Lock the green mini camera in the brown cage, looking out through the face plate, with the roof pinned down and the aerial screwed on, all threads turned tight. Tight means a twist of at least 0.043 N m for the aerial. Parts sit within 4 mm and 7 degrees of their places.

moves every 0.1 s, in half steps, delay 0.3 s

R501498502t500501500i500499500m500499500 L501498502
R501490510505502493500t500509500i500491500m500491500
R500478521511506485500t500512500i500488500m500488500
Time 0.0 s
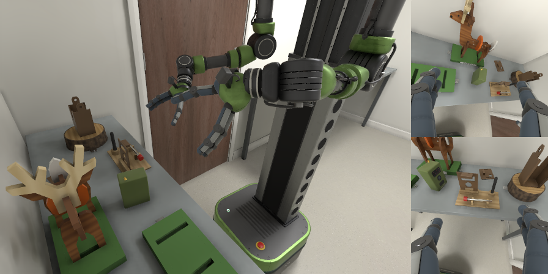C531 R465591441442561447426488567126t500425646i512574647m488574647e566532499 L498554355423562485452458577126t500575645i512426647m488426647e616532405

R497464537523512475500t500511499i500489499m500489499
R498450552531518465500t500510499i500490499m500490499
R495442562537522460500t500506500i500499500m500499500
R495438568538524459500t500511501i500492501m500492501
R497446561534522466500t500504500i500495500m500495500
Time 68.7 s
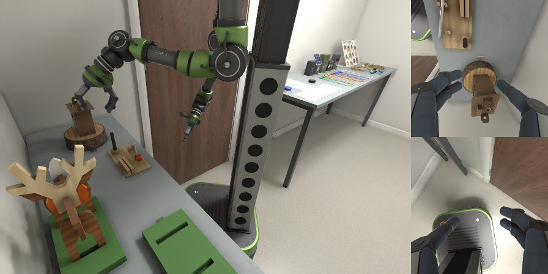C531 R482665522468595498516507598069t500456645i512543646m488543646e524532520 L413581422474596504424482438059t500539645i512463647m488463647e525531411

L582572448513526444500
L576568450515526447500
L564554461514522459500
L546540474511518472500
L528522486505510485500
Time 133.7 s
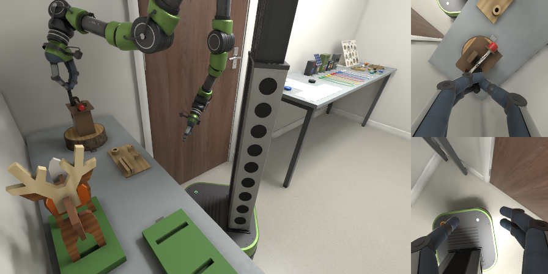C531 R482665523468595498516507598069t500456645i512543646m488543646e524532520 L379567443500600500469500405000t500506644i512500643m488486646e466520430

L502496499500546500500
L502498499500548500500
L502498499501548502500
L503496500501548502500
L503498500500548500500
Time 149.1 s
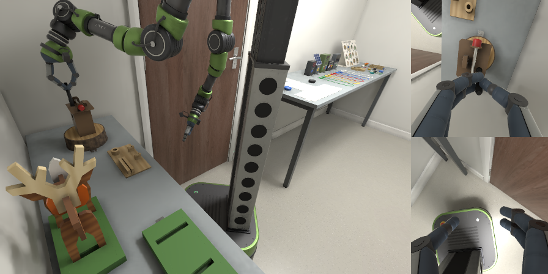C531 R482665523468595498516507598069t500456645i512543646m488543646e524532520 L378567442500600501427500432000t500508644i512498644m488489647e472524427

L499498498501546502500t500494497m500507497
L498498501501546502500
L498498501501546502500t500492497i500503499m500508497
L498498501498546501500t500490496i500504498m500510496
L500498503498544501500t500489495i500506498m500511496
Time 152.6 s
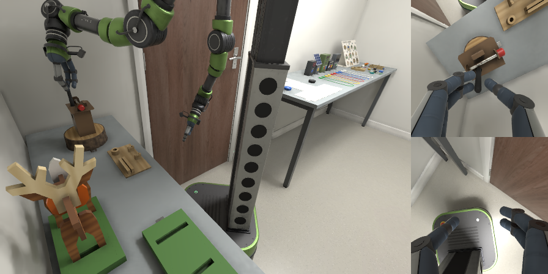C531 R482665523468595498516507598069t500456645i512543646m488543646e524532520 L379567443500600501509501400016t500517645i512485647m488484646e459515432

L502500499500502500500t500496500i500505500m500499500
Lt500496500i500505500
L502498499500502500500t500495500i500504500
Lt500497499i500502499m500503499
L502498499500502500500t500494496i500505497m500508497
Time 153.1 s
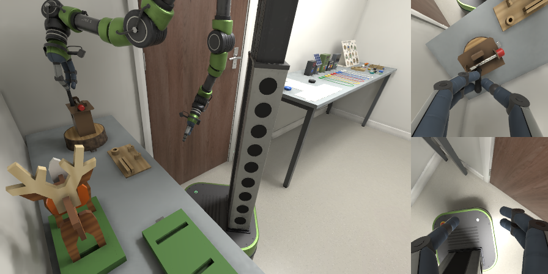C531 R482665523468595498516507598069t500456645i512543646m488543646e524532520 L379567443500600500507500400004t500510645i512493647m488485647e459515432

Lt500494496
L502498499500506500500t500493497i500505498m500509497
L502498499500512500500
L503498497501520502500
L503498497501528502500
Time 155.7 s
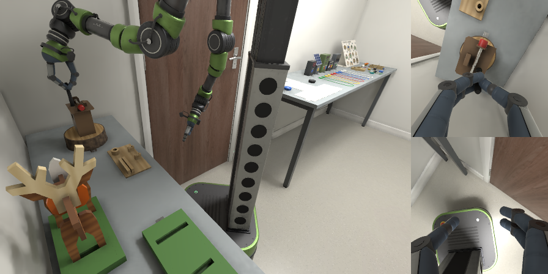C531 R482665523468595498516507598069t500456645i512543646m488543646e524532520 L379567442500600500444500417000t500507644i512499645m488487647e469522429

Lt500485492i500509495m500516493
L502498499500506500500i500508496
L502496499500512500500t500486493
L502496499500520500500
L502496499498528501500
L500498497498534501500
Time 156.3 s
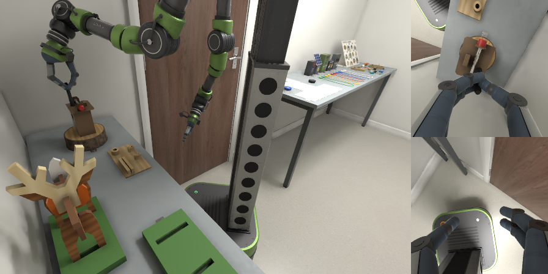C531 R482665523468595498516507598069t500456645i512543646m488543646e524532520 L378567442500600500441500419000t500507644i512500644m488487646e470522428

L500498497501540502500t500489495i500506497m500514494
L500498497501544502500t500495498i500502499m500510496
L499496498500546500500t500493497i500503499m500511496
L499498498500546500500t500496498i500501499m500507497
L499498498500546500500t500494497i500502499m500506498
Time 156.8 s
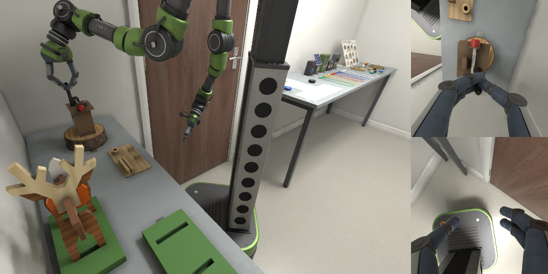C531 R482665523468595498516507598069t500456645i512543646m488543646e524532520 L378567442500600500424500435000t500507644i512500644m488488646e473524427

L500498500501546502500
L498498501501546502500
L498498501501546502500t500493497m500507498
L498498501500546500500t500492496i500504498m500508497
L500496503500536500500t500490495i500506497m500509496
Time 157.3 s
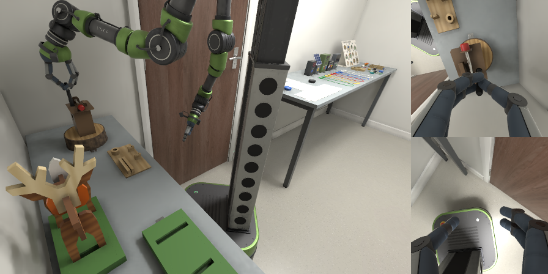C531 R482665522468595498516507598069t500456645i512543646m488543646e524532520 L378567442500600500406500467000t500507644i512499644m488489646e476525424

Lt500489495i500507497m500510496
Lt500487493i500509496m500511495
Lt500486492i500510495m500513494
L501496502501500502500
hold
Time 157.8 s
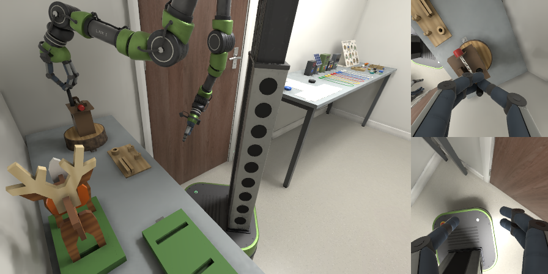C531 R482665522468595498516507598069t500456645i512543646m488543646e524532520 L377567441500600500400500492000t500505643i512499644m488490646e477526422

hold
Lt500489494i500507496m500511495
L501496504500498500500t500499499i500497500m500504499
L503496503500484500500t500509502i500488502m500497501
L503496503500464500500t500512502i500486502m500495501
L505498503500434500500t500513502m500495500
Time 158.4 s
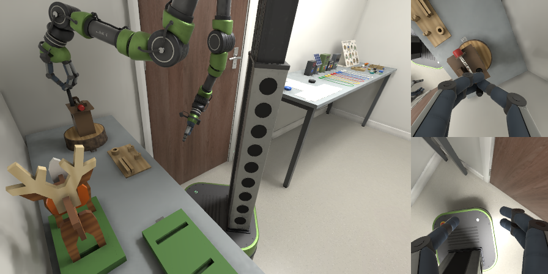C531 R482665523468595498516507598069t500456645i512543646m488543646e524532520 L377567441500600500400500493000t500504643i512499644m488490646e478526422

L507500502500404500500t500509502m500496500
L508500503500382500500t500503501m500498500
L507498502500374500500t500499500
L505496503498372501500m500501500
L505496503497372500500
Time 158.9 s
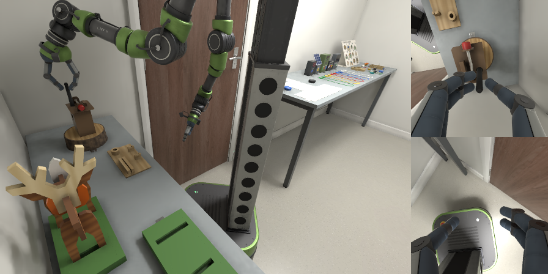C531 R482665523468595498516507598069t500456645i512543646m488543646e524532520 L378567442500600501413501451017t500519646i512485646m488484646e476525425

L504498505499386498500
L503498503499408498500
L503498500500438500500
L504498499500468500500
hold
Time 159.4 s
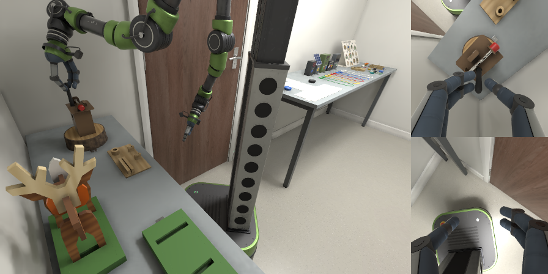C531 R482665523468595498516507598069t500456645i512543646m488543646e524532520 L379567443500600500489500401016t500517646i512485646m488485646e464518431

hold
hold
Lt500499500
L500498500t500495500i500504500m500505500
L500498500500502500500t500495500
Lt500495500i500504500m500501500
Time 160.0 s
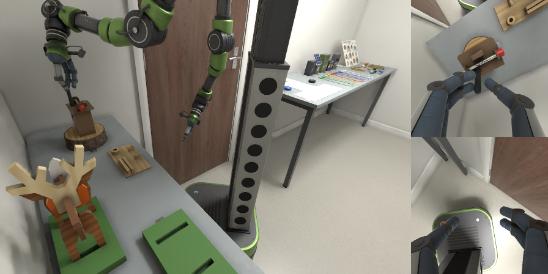C531 R482665523468595498516507598069t500456645i512543646m488543646e524532520 L379567443500600500509500400016t500517646i512485646m488484647e459515432

L502500499500502500500t500495500i500505500m500499500
L502500499500502500500t500495500
Lt500497500i500505500
L502498499500502500500t500501500i500505500
Lt500496498i500502499m500504498
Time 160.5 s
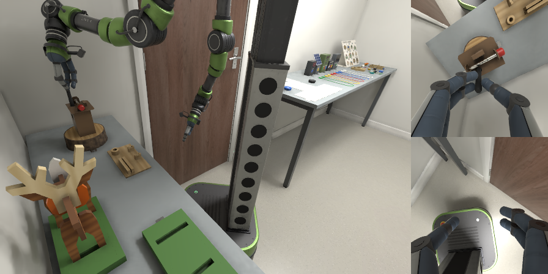C531 R482665523468595498516507598069t500456645i512543646m488543646e524532520 L379567443500600500508500400007t500511646i512489646m488486647e459515432

L503498500500502500500t500491496i500504498m500508497
L503498500500502500500t500490495i500503497m500508497
L502498499500506500500t500492496i500503498m500508497
L502498499500512500500m500509497
L502498499500520500500t500493497m500510497
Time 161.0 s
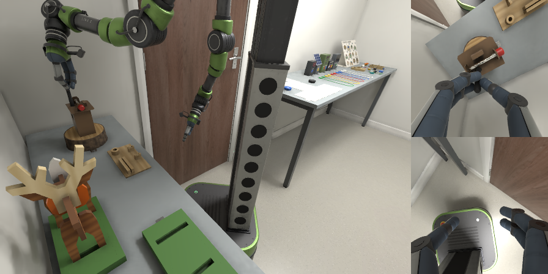C531 R482665523468595498516507598069t500456645i512543646m488543646e524532520 L379567443500600500507500400001t500508645i512495646m488486647e459515432

L503498497500528500500t500492497i500502499
L502498496500536500500
L502498496500542500500i500503499m500510496
L500498497498544501500
L500498497498546501500m500511496
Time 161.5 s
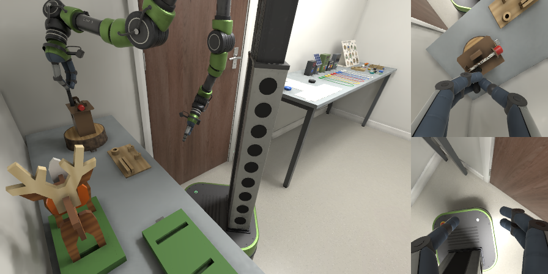C531 R482665523468595498516507598069t500456645i512543646m488543646e524532520 L379567443500600500496500400000t500507644i512497644m488486647e461517432

L500498497501546502500t500492496
L500498497501546502500t500491496i500503499m500512496
L500498497500546500500t500489495i500505498m500513495
L500498497500546500500t500491495i500504498m500512495
L500498497500546500500t500493497i500502499m500510496
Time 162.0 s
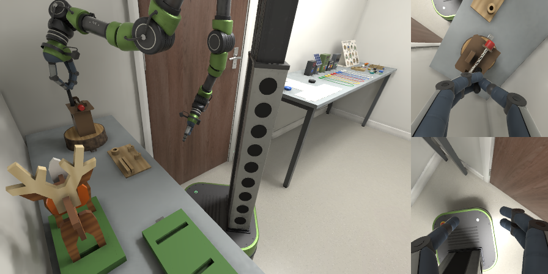C531 R482665523468595498516507598069t500456645i512543646m488543646e524532520 L379567443500600500459500409000t500506645i512497644m488486647e467521429

L500498497501546502500t500491496i500503499m500511496
L500498497501546502500t500493497i500502499m500510496
L499498498501546502500t500495498i500500499m500508497
L499498498498546501500
L499498498498546501500i500501500
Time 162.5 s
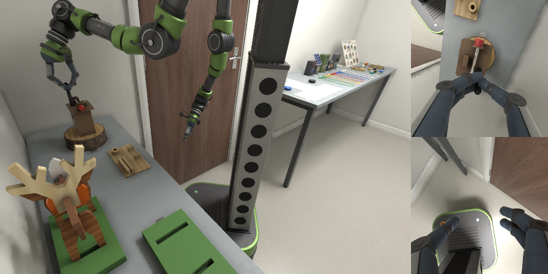C531 R482665523468595498516507598069t500456645i512543646m488543646e524532520 L378567442501600500432500426000t500506644i512497644m488486646e471523428

L499498498500546500500
L500498500501544502500t500494497m500507498
L498498501501544502500
L498498501501546502500t500493497i500503499m500507498
L498498501500546500500t500492496i500504498m500508497
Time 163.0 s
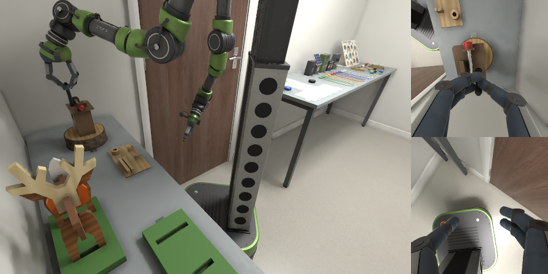C531 R482665523468595498516507598069t500456645i512543646m488543646e524532520 L378567442500600500411500455000t500505644i512496645m488487646e475525425

L500498503500544500500t500490495i500506497m500510496
L500498503500530500500t500489494i500507497m500511496
Lt500488493i500508496m500512495
Lt500486492i500509495m500513494
Li500509496
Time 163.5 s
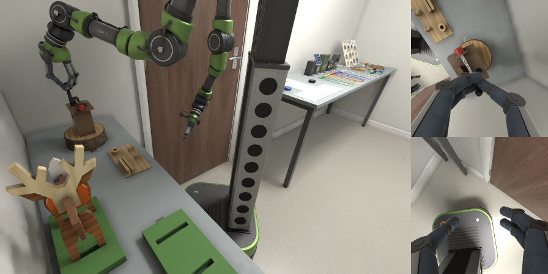C531 R482665522468595498516507598069t500456645i512543646m488543646e524532520 L377567441500600500401500488000t500504644i512497645m488488646e477526423

hold
Lt500487493i500508496m500513495
Lt500493496i500503498m500509497
Lt500505500i500494501m500501499
Lt500513502i500488502m500496500
Lt500514503i500488503m500495501
Lt500513503i500492502
Lt500506501
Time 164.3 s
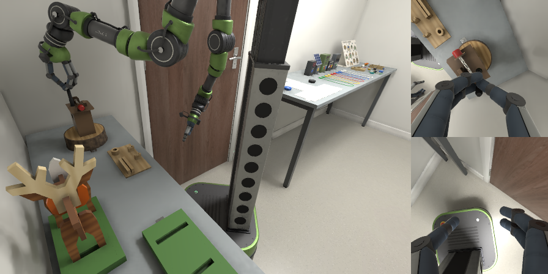C531 R482665522468595498516507598069t500456645i512543646m488543646e524532520 L377567441500600500400500495000t500505643i512495644m488488646e477526422

Lt500501500
Lt500498500i500499500m500501500
hold
Lt500499500
hold
hold
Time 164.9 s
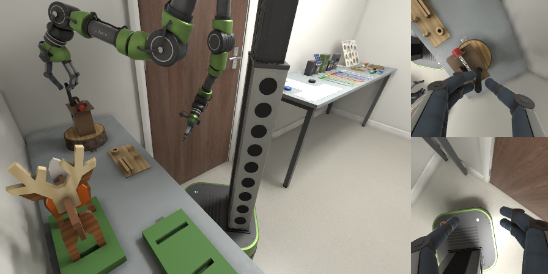C531 R482665523468595498516507598069t500456645i512543646m488543646e524532520 L377567442500600500400500495016t500518646i512485647m488484647e477526422

Lm500499500
L502498499500496500500
L502498499501482502500
L503498500501464502500
L506498500500438500500
L506498500500420500500
L506498500500422500500
L504498499500436500500
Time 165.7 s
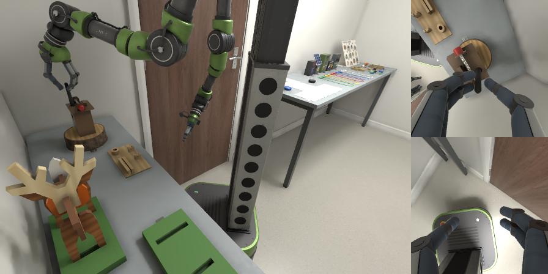C531 R482665523468595498516507598069t500456645i512543646m488543646e524532520 L377567442500600500401500485016t500517646i512484647m488484647e477526423

L503498500500462500500
L503498500
hold
hold
hold
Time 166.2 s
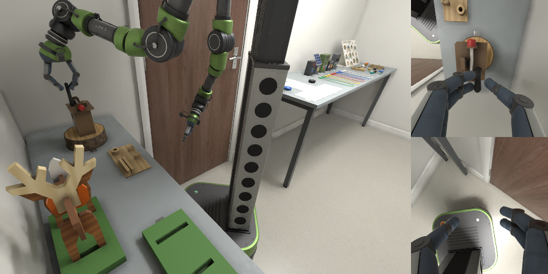C531 R482665523468595498516507598069t500456645i512543646m488543646e524532520 L378567442500600501422500438016t500517646i512484647m488484647e473524426

Lt500494500i500506500m500505500
L502500499497500500500
Lt500494500i500506500m500505500
Lt500494500i500506500m500501500
L503498497500502500500t500499500i500506500
Lt500496498i500503498m500504498
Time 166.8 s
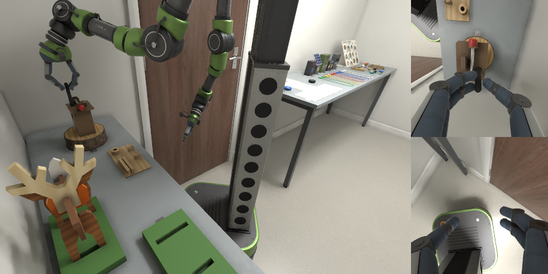C531 R482665523468595498516507598069t500456645i512543646m488543646e524532520 L378567442500600500422500437007t500512646i512489647m488487647e473524427

Lt500490495i500506496m500511496
L502500499500502500500t500483491i500510494m500516493
Lt500482491i500510495m500517493
L503498500500504500500t500484492m500518493
L503498500501508502500
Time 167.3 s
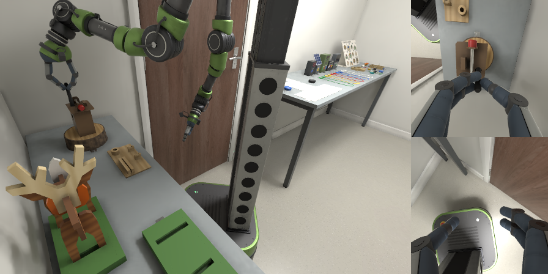C531 R482665523468595498516507598069t500456645i512543646m488543646e524532520 L378567442500600499422500438001t500509645i512495645m488487647e473524426

L502498499501514502500m500518492
L502498499500524500500
L500498497500532500500
L499498498500540500500
L499498498498542501500
